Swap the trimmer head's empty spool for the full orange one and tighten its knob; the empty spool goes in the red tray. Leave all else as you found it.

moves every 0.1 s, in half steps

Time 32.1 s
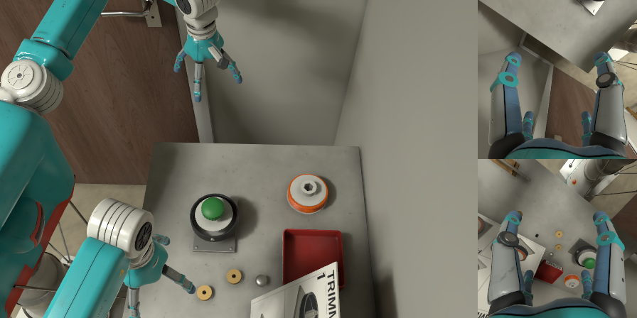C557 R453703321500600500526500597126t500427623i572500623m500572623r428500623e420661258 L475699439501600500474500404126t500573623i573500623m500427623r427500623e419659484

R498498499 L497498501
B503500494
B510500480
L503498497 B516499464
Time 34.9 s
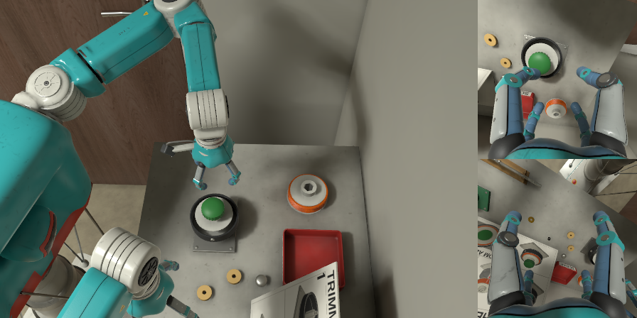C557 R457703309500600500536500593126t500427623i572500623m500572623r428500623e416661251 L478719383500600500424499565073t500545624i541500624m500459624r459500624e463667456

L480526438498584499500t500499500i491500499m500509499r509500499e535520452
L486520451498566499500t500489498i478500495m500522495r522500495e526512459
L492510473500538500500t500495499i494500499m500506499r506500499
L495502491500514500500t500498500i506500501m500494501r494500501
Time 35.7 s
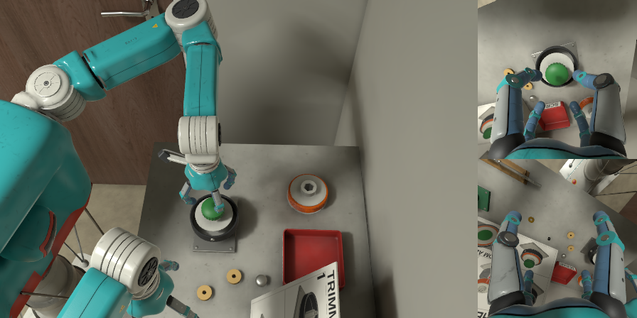C557 R457703309500600500536500593126t500427623i572500623m500572623r428500623e416661251 L476723375500600500456500590065t500539623i539500623m500461623r461500623e469671447

L499496502
L497494503
hold
hold
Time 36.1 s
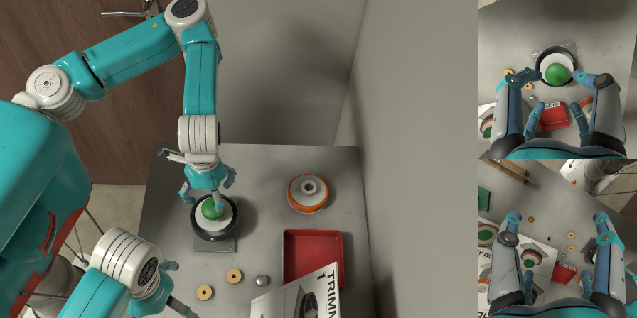C557 R457703309500600500536500593126t500427623i572500623m500572623r428500623e416661251 L475722375500600500456500590065t500539623i539500623m500461623r460500623e468670447

hold
L498522499500508500500
L499548497500518500500
L499566497500524500500
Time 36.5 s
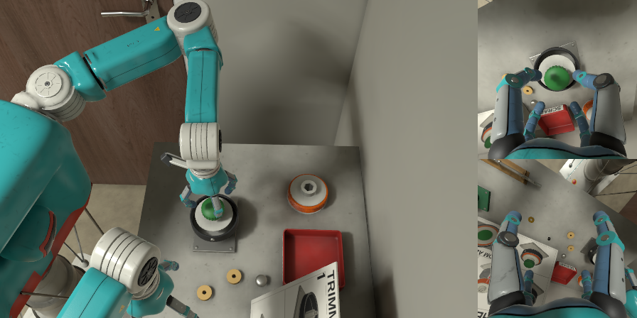C557 R457703309500600500536500593126t500427623i572500623m500572623r428500623e416661251 L476729374500600500464500593065t500539623i539500623m500461623r460500623e469673447

L499566497500526500500t500496500i496500500m500504500r504500500
L498552499500520500500t500489500i489500500m500511500r512500500
L497534501500514500500t500491498i488500498m500512498r512500498
L497516501t500497500i498500500m500502500r502500500
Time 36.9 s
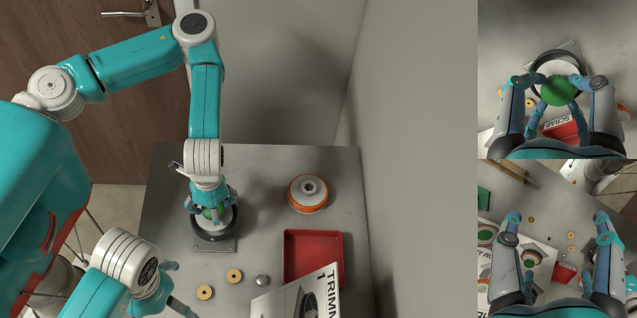C557 R457703309500600500536500593126t500427623i572500623m500572623r428500623e416661251 L476739374500600500476500597050t500531623i532500623m500468623r468500623e470679446

Lt500497499i497500499m500503499r504500499
Lt500485496i481500494m500520494r521500493
Lt500474489i465500483m500535483r537500482
Lt500469483i460500475m500541474r542500474
Lt500472485i463500478m500538477r539500477
Lt500474487i466500481m500535480r536500480
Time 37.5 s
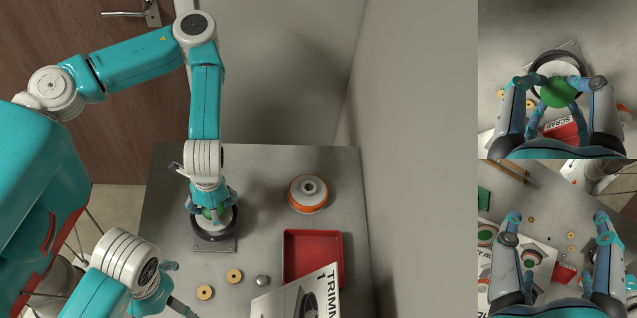C557 R457703309500600500536500593126t500427623i572500623m500572623r428500623e416661251 L476740374500600500476500597046t500529622i528500622m500470622r469500622e470680446

Lt500476489i468500483m500534483r534500482
L497496501498492499500t500474487i465500480m500537480r538500479
L500496500500450500500t500472485i463500477m500539476r540500476
L500496500500406500500t500471484i462500476m500540475r541500475
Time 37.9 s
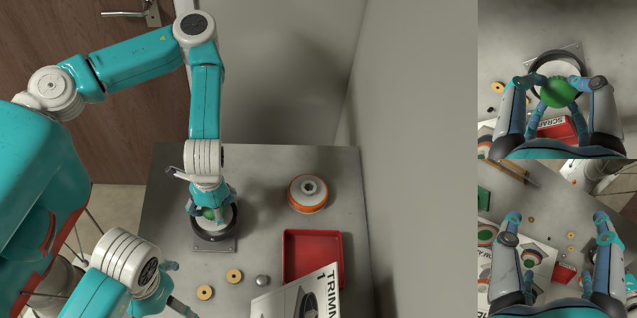C557 R457703309500600500536500593126t500427623i572500623m500572623r428500623e416661251 L476740374499600500454500589046t500529622i528500622m500470622r469500622e470680446

L500496500501384498500e501492498
L500496500501378498500
L499496502500378500500
L499496502500378500500
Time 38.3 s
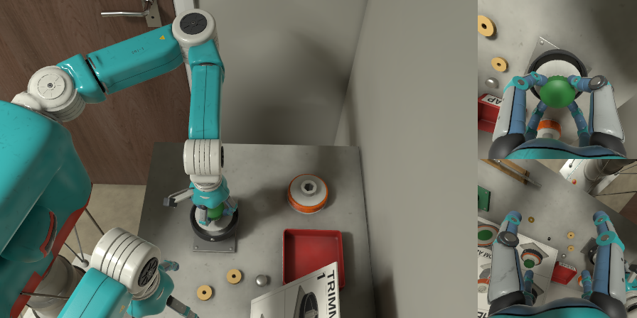C557 R457703309500600500536500593126t500427623i572500623m500572623r428500623e416661251 L476740374500600499402500520046t500529622i528500622m500470622r470500622e470679446

L499496502501378498500
L499496502503380499500e502492501
L499496502500380500500
L498496504500378500500t500472486i463500478m500539477r539500477
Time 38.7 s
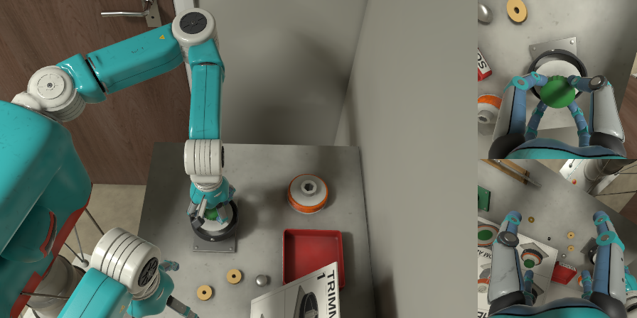C557 R457703309500600500536500593126t500427623i572500623m500572623r428500623e416661251 L476740374500600499422499437046t500529622i528500622m500470622r470500622e470678446

L497496503501378498500t500474487i465500480m499536480r537500479
L497496503503378499500t500476489i467500482m499534482r535500482
L497496503502378501500t500477489i469500483m499533483r533500483
L497496501502378501500t500478490i470500484m499532484r532500484e503494499
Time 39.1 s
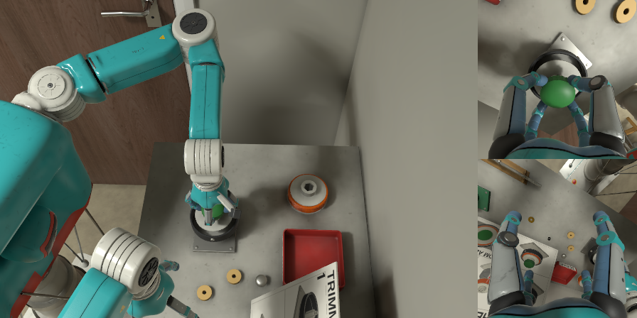C557 R457703309500600500536500593126t500427623i572500623m500572623r428500623e416661251 L476740374500600500500500400046t500529622i529500622m500470622r469500622e470679446

L496496500500378500500i470500485m499531485
L496496500500378500500m499531485r532500485
L496496500502380501500
L496496500502378501500
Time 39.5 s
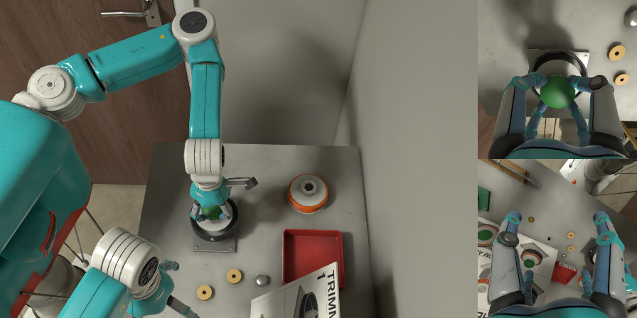C557 R457703309500600500536500593126t500427623i572500623m500572623r428500623e416661251 L476740374500600500578500437046t500529622i529500622m500470622r469500623e470678446

L496496500500380500500e501496498
L496496498500378500500
L496498498502378501500t500479491i471500486m499531485r531500485
Re500502500 L496496498502380501500e502496496
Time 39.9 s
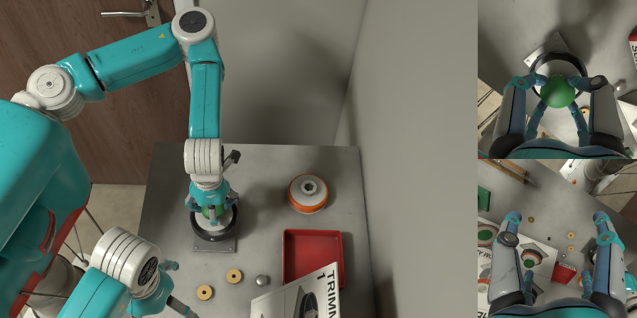C557 R457703309500600500536500593126t500427623i572500623m500572623r428500623e416661251 L476740374500600500598500522046t500529622i529500622m500470622r469500623e470678446

L496496498500380500500
L498496499500378500500
L498496499500378500500
L499498497500386500500e501496498
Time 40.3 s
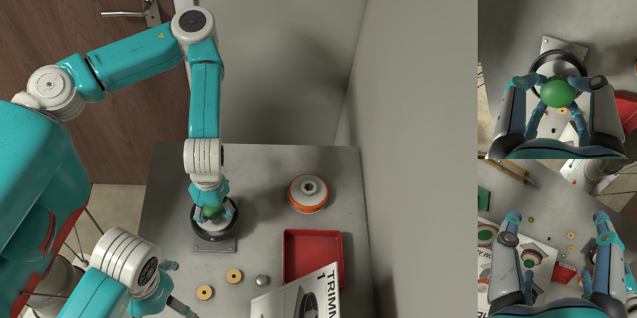C557 R456703309500600500536500593126t500427623i572500623m500572623r428500623e416661251 L476740374500600500545500589046t500529622i529500622m500470622r469500623e470677447

L498498499500428500500m499530486
hold
L500498500500496500500
hold
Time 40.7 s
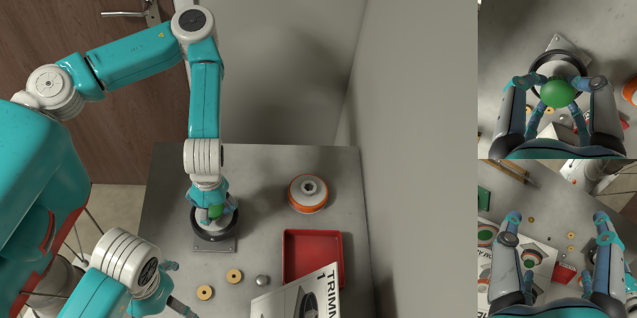C557 R456703309500600500536500593126t500427623i572500623m500572623r428500623e416661251 L476740374500600500525500597046t500529622i529500622m500470622r469500623e470677446

Lt500484494i477500490m499524490r524500490
L500496500t500494499i492500498m500509498r509500498
Lt500501500i501500500m500499500r499500500
L500496500t500502500i502500500m500498500r498500500
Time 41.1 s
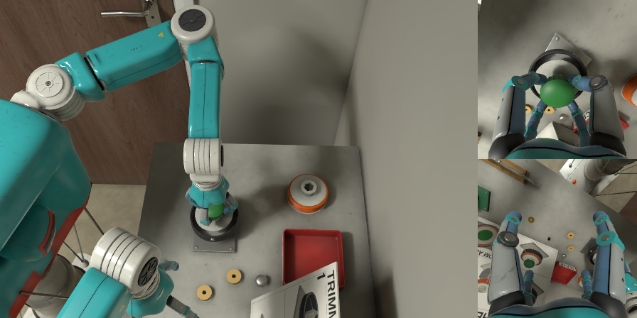C557 R456703309500600500536500593126t500427623i572500623m500572623r428500623e416661251 L476739374500600500525500597050t500531623i531500623m500468623r468500623e470677446

L500496500500508500500t500503500i502500500m500497500r497500500
L498496499500550500500t500503500i503500500m500497500r496500500
L498498499500594500500m500497500r497500500
L497498501500616500500i502500500
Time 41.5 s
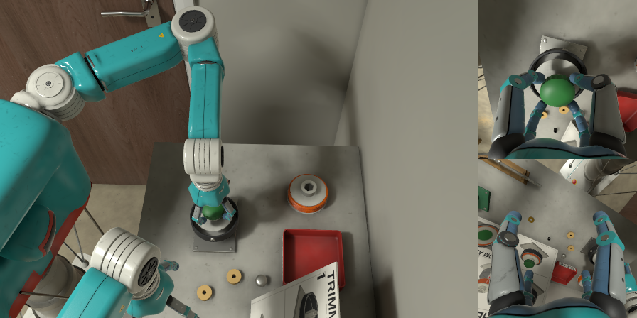C557 R457703309500600500536500593126t500427623i572500623m500572623r428500623e416661251 L476739374500600500566500575056t500534623i534500623m500465623r465500623e470677446

L499498502500620500500
Re498500499 L497498501500622500500t500501500i502500500e500498500
L497498501499624502500t500502500m500499500r499500500
L497496501499622502500i502500500
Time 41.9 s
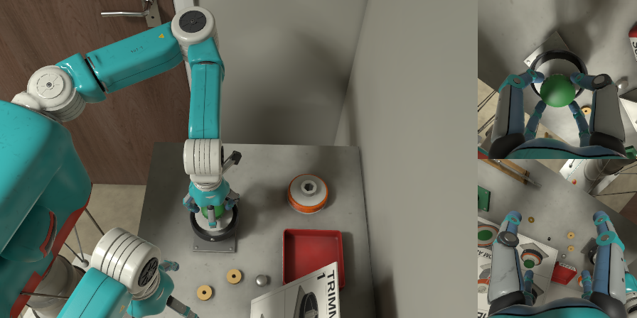C557 R457703309499600500536500593126t500427623i572500623m500572623r428500623e416661251 L476739374500600500600500507058t500535623i535500623m500464623r464500623e470677446

L500496500498622499500
L498498499498622499500
L497498501500622500500e502500501
L497498501500622500500
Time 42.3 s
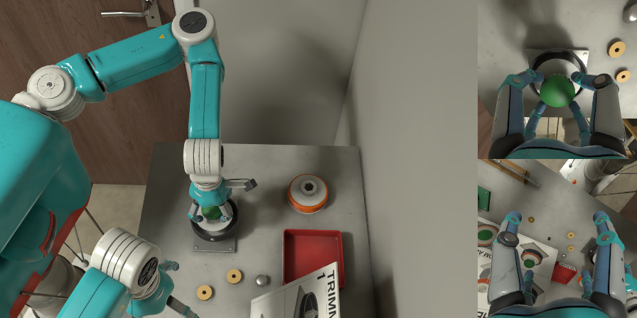C557 R457702309500600500536500593126t500427623i572500623m500572623r428500623e416660251 L476739374500600500559500419059t500536623i536500623m500464623r463500623e470678446

L498496499500622500500
L498498499499622502500
L500498500499622502500
L499496502498620499500e499496502
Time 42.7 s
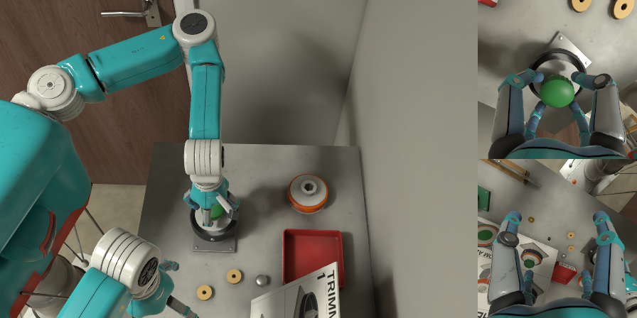C557 R457703309500600500536500593126t500427623i572500623m500572623r428500623e416660251 L476739374500600500474500403059t500536623i536500623m500464623r463500623e470679446

L499496502498622499500
L497496501500622500500
L497498501499624502500
L498498499499622502500
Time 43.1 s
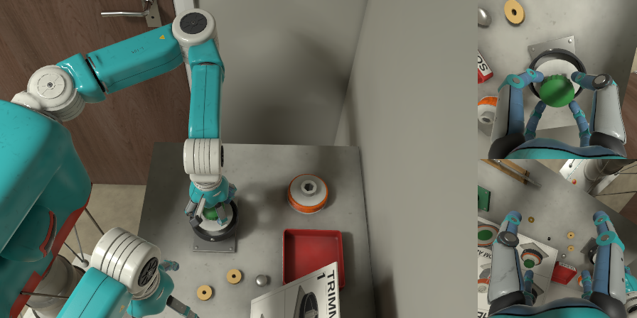C557 R457703309500600500536500593126t500427623i572500623m500572623r428500623e416660251 L476739374500600500408500460059t500536623i536500623m500464623r463500623e470679446

L500498500500622500500t500496500i496500500m500504500r504500500e501500498
L499498502500622500500t500495500r505500500
L497496501500614500500i496500500m500505500
L497496501500570500500t500495500i496500500m500504500r505500500
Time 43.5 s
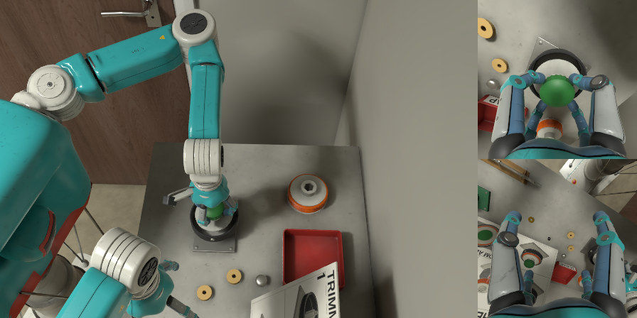C557 R457703309500600500536500593126t500427623i572500623m500572623r428500623e416660251 L476739374500600500409500541052t500532623i533500623m500467623r467500623e470679446

L498498499500528500500i496500500m500505500r505500500
Lt500501500i496500500m500499500r499500500
L500498500500492500500t500489496i485500495m500516495r516500495
L500498500500450500500t500478490i471500486m500531485r531500485
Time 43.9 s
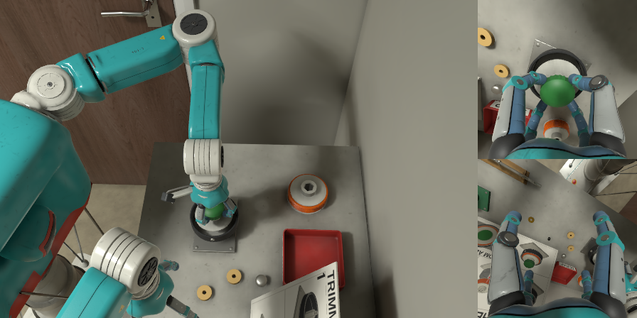C557 R456703309500600500536500593126t500427623i572500623m500572623r428500623e416660251 L476739374500600500408500540048t500530623i530500623m500469623r469500623e470679446

L499498502500404500500t500471486i463500479m500539478r539500478e499494502
L497496501501382498500t500473487i465500480m500536480r537500479
L497496501501378498500t500474488i466500482r536500481
L497496501500378500500t500475488m500535481r535500481
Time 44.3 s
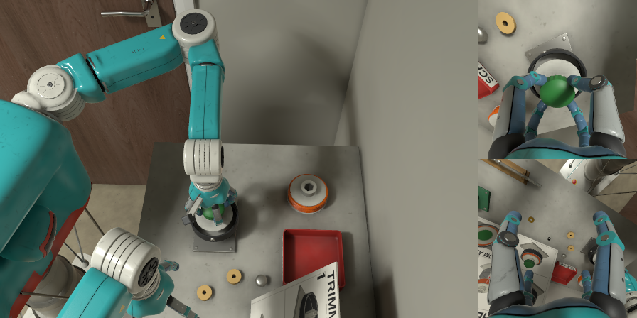C557 R457703309499600500536500593126t500427623i572500623m500572623r428500623e416660251 L476739374500600500409500458046t500529622i530500622m500470622r470500622e470679446

L497496501500378500500t500476489i467500483m500534482r534500482
L497496501501378498500e501494498
L497496501501378498500i468500484m500533483
L497496501501378498500r533500483
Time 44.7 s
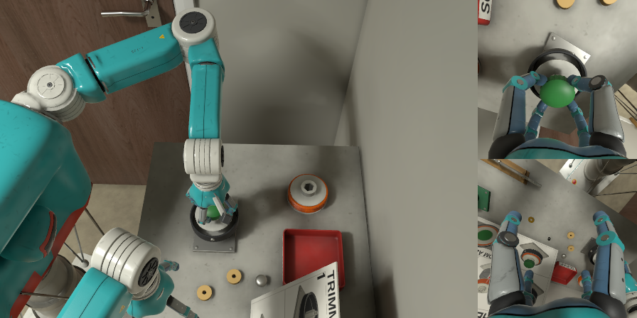C557 R457703309500600500536500593126t500427623i572500623m500572623r428500623e416660251 L476739374500600500477500403046t500529622i530500622m500470622r470500622e470678446

L497496501500376500500
L497496501502378501500e503496499
L497496501502376501500
L497496501503378499500
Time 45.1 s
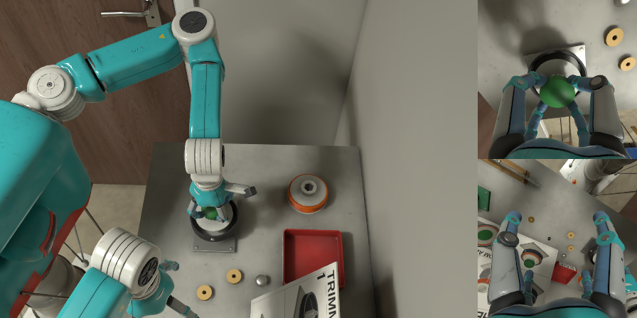C557 R457703309500600500536500593126t500427623i572500623m500572623r428500623e416660251 L476739374500600500562500421046t500529622i530500622m500470622r470500622e470678446

L497496501501378498500
L497496501501378498500e499492497
L497496501502376501500
L498494499502376501500
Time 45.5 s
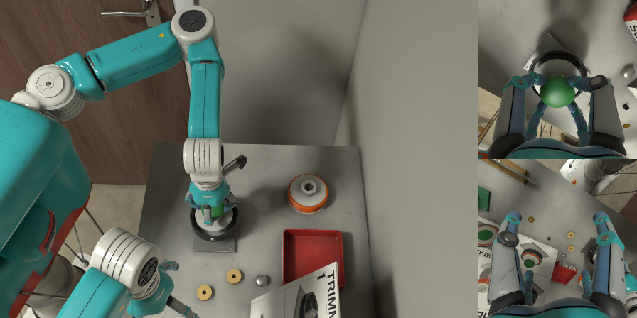C557 R457703309500600500536500593126t500427623i572500623m500572623r428500623e416660251 L476739374500600500600500499046t500529622i530500622m500470622r470500622e470677446

L498494499500378500500
L498492499500380500500
Re500502500 L498492499502378501500e501492498
L498492499502376501500e501492498
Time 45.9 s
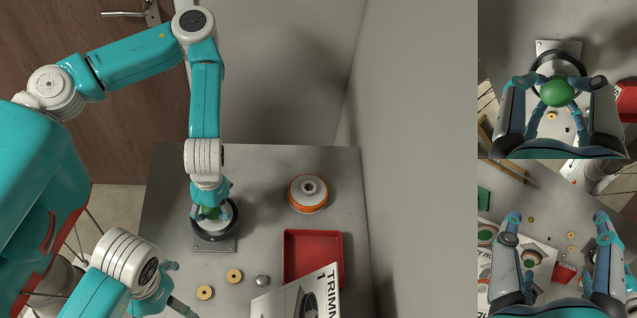C557 R457703309499600500536500593126t500427623i572500623m500572623r428500623e416660251 L476739374500600500563500577046t500529622i530500622m500470622r470500622e470677446

L498490499500386500500e499494502
Re502506501 L498490499500426500500e500494500
hold
L498490499500496500500
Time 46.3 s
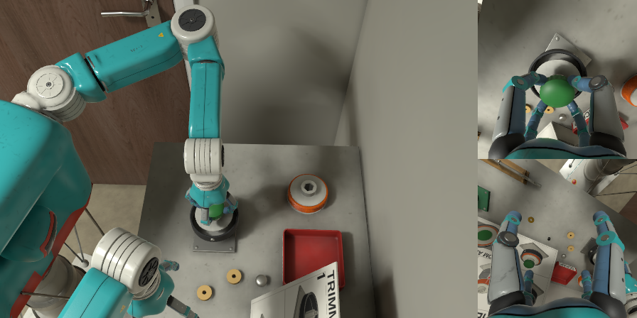C557 R457703309499600500536500593126t500427623i572500623m500572623r428500623e416661251 L476739374500600500525500597046t500529622i530500622m500470622r470500622e470676446

hold
Lt500482493i475500489m500526489r526500489
L498494499t500494498i491500497m500509497r509500497
L498496499t500501500i501500500m500499500r499500500
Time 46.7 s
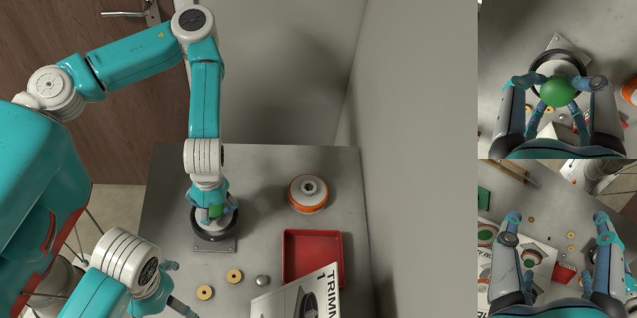C557 R457703309500600500536500593126t500427623i572500623m500572623r428500623e416661251 L476739374500600500525500597047t500530622i530500622m500470623r470500623e470676446

Lt500502500i502500500m500498500r498500500
L498498499500508500500t500503500i503500500m500497500r497500500
L497498501500550500500t500503500i503500500m500497500r497500500
L497498501500594500500
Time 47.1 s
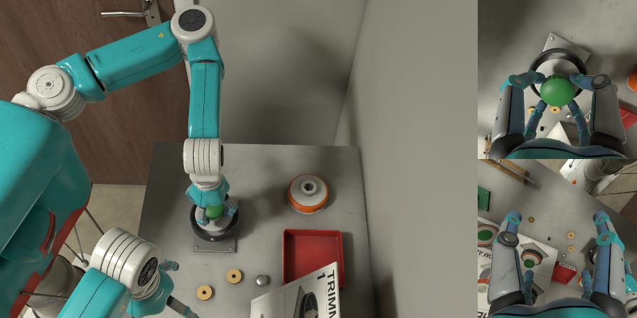C557 R457703309500600500536500593126t500427623i572500623m500572623r428500623e416661251 L476739374500600500539500592054t500534623i534500623m500467623r467500623e470676446

L497498501500616500500
L497498501500622500500t500501500i502500500m500498500r498500500
L497498501499624502500t500501500e499498502
L499498502499622502500t500502500
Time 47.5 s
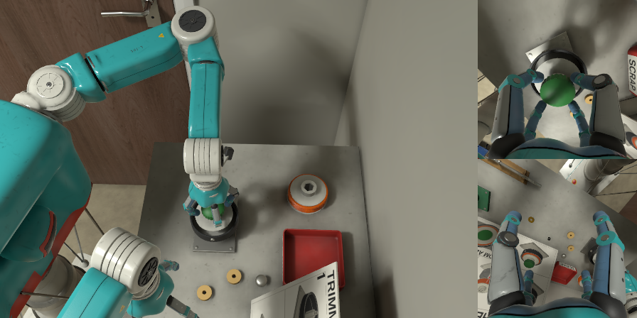C557 R457702309500600500536500593126t500427623i572500623m500572623r428500623e416661251 L476739374500600500598500519058t500535623i536500623m500464623r464500623e470677446

L499498502500622500500
L497498501500622500500
L498496499498622499500
L498496499498622499500
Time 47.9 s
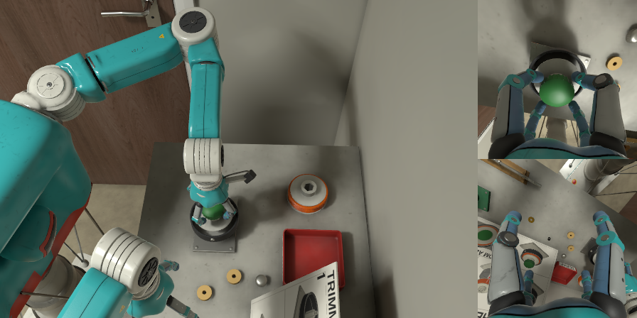C557 R457703309500600500536500593126t500427623i572500623m500572623r428500623e416661251 L476739374500600500576500435060t500537623i536500623m500464623r464500623e470678446

L497498501500624500500e502500501
L497498501500624500500
L499498502499622502500
L499498502499622502500
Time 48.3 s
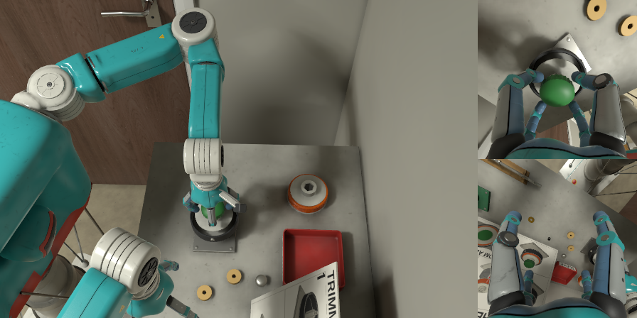C557 R457703309500600500536500593126t500427623i572500623m500572623r428500623e416661251 L476739374500600500497500400060t500537623i536500623m500464623r464500623e470678446

L498496499500622500500e502498501
L498496499498622499500
L497496501498620499500
L499498502499622502500
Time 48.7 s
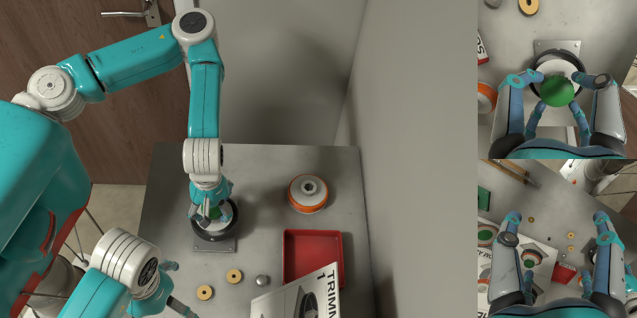C557 R457703309500600500536500593126t500427623i572500623m500572623r428500623e416661251 L476739374500600500427500432060t500537623i536500623m500464623r464500623e470679447

L499498502500622500500
L498498499500622500500t500497500i496500500m500503500r504500500e502496496
L497496501500624500500t500496500m500504500
L500496500500614500500t500496500r504500500
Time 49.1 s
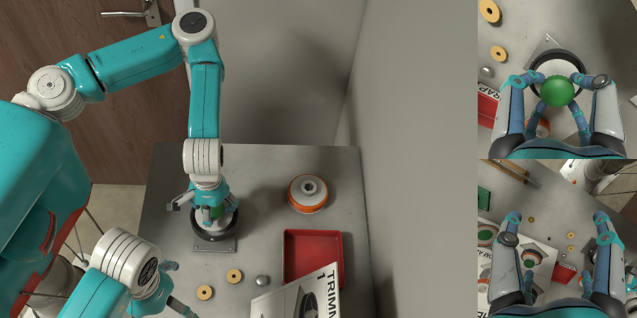C557 R456703309500600500536500593126t500427623i572500623m500572623r428500623e416661251 L476739374500600500403500525054t500534623i533500623m500466623r467500623e470678446

L499498502499572502500t500496500i496500500m500504500r504500500
Lt500496500i496500500m500504500r501500500
L498498499500504500500t500496499i493500498m500507498r507500498
L498498499501492498500t500484494i476500491m500524491r524500491
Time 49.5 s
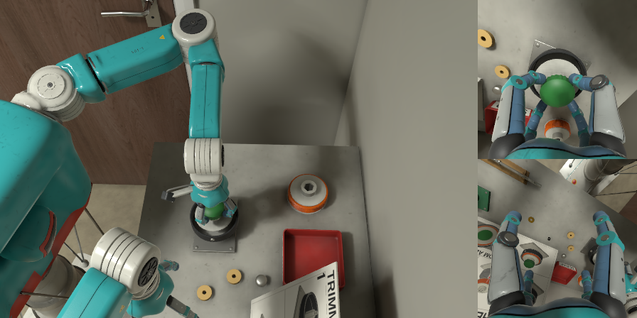C557 R456703309500600500536500593126t500427623i572500623m500572623r428500623e416661251 L476739374500600500411500545050t500532623i531500623m500468623r468500623e470679446

L497498501501450498500t500473488i463500480m500537480r538500480
L497496501500406500500t500470484i460500475m500540475r541500475
L497496501500384500500t500471485m500540476
L498496499500378500500t500473486i462500477m500539477r539500477e501492498
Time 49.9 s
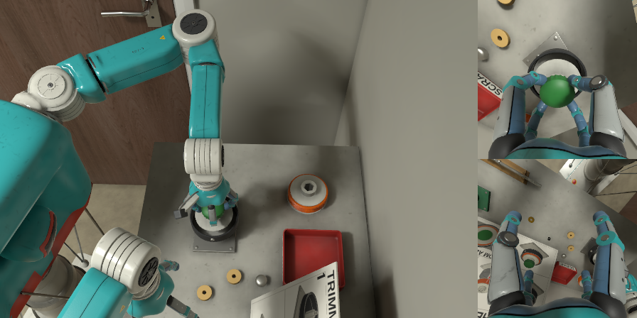C557 R457703309500600500536500593126t500427623i572500623m500572623r428500623e416661251 L476739374500600500402500479047t500530622i530500622m500470622r470500622e470679446

L498496499501378498500i462500478m500538478r538500478
L497494501501378498500t500474487i463500479
L497496501500378500500
L497496501500378500500
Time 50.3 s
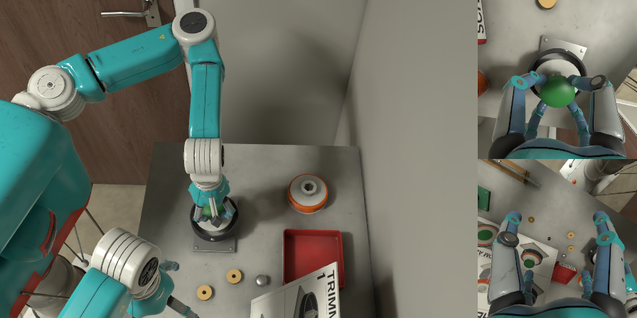C557 R457703309500600500536500593126t500427623i572500623m500572623r428500623e416661251 L476739374500600500456500410047t500530622i530500622m500470622r470500622e470679446

L497496501501376498500m500537479r537500479
L497496501501378498500e502494496
L497496501500378500500
L497496501500378500500
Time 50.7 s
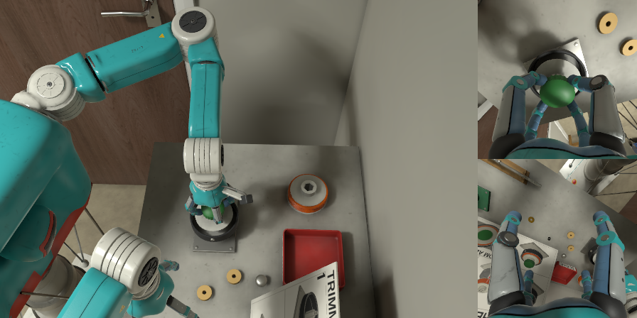C557 R457703309500600500536500593126t500427623i572500623m500572623r428500623e416661251 L476739374500600499543499410047t500530622i530500622m500470622r470500622e470678447

L497496501502378501500
Re500502500 L498496499502378501500e502492496
L497496501503378499500
L497494501501378498500
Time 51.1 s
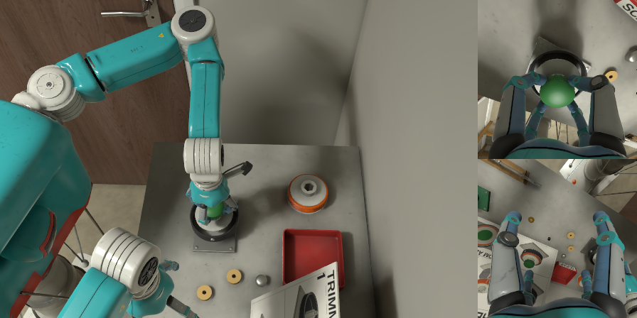C557 R457703309500600500536500593126t500427623i572500623m500572623r428500623e416661251 L476739374500600500597500477047t500530622i530500622m500470622r470500622e470677446

L498494499500378500500
L498494499500378500500
L498492499502376501500e501494498
L498492499502378501500e500490500
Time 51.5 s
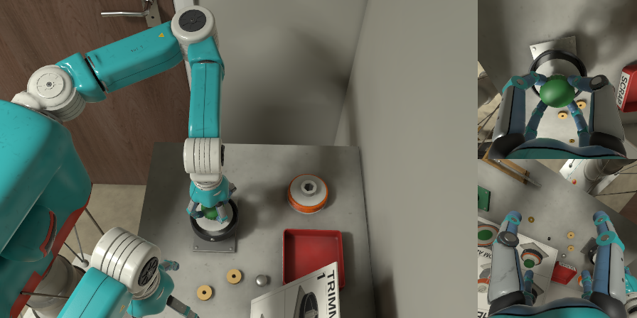C557 R457703309500600500536500593126t500427623i572500623m500572623r428500623e416661251 L476739374500600500579500561047t500530622i530500622m500470622r470500622e470677446

L498490499500378500500e500492496
L498490499501386498500e500494500
L498490499500428500500
L498490499500472500500
